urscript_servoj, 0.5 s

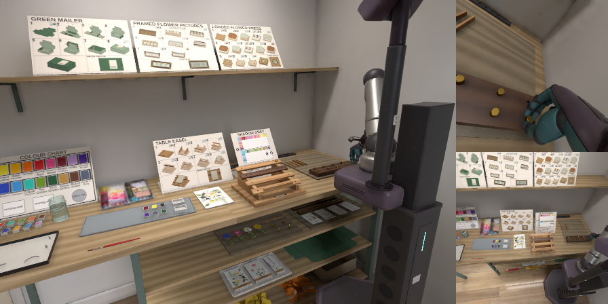R joints 41 40 -9 108 97 21 -117, 445 -332 49, 0 0 -100, 94 -34 0, 6, tips 16 33 123, 24 54 125, 6 54 125, -10 40 63, -21 39 57. Torso joints 689. Base. Camera -626 992 580, 88 -38 -27, -40 -91 -4
servoj([0.7204, 0.7004, -0.1525, 1.8875, 1.6952, 0.3698, -2.0490])
rq_move(239)
set_thumb([0.016, 0.033, 0.123])
set_index([0.024, 0.054, 0.125])
set_middle([0.006, 0.054, 0.125])
set_ring([-0.010, 0.040, 0.063])
set_little([-0.021, 0.039, 0.057])
set_torso([0.689])
set_base([0.000, 0.000, 0.0000])

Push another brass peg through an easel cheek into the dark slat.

servoj([0.7033, 0.6361, -0.1730, 1.8916, 1.5348, 0.3736, -1.8790])
rq_move(255)
set_thumb([0.016, 0.040, 0.121])
set_index([0.023, 0.049, 0.123])
set_middle([0.006, 0.048, 0.122])
set_ring([-0.010, 0.040, 0.059])
set_little([-0.021, 0.039, 0.053])
